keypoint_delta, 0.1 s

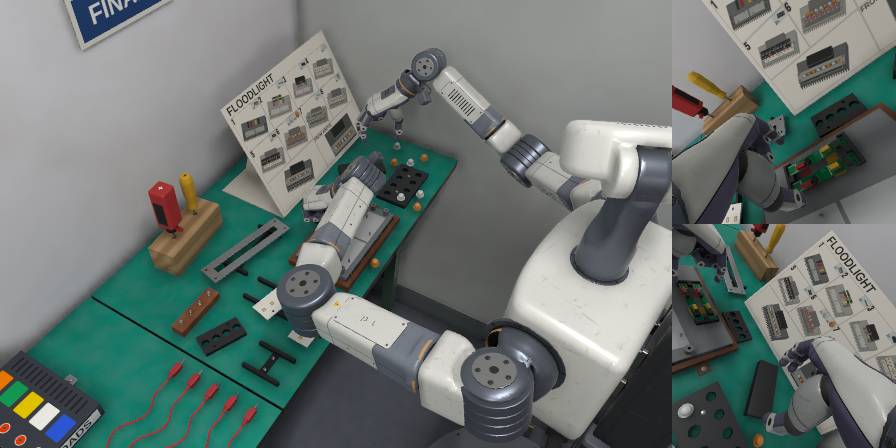R 116 915 1193, 0 100 0, -100 0 0, 65, tips 15 7 124, 23 87 126, 6 87 125, -10 40 66, -22 39 60. L -28 988 958, -1 100 1, 87 1 -49, 48, tips 15 -3 125, 14 -89 126, 6 -43 74, -10 -40 66, -21 -39 60. Base. Camera 1068, 0 72 69, 100 0 0

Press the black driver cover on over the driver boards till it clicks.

R491512505503500483497500516t500500500i500500500m500500500r500500500l500500500 L488484479514499476489500524t501515498i501483497m500500499r500500499l500500500
